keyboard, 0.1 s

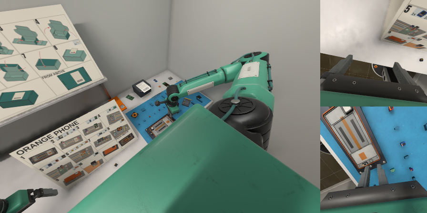R 71 630 402, 0 100 -1, -39 1 92, 20. L -456 534 -63, 0 100 0, 73 0 68, 110. Base. Head -42 53. Camera 688, 0 80 60, 100 0 0

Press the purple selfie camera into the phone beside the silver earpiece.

R> a1 r1 w14 e8
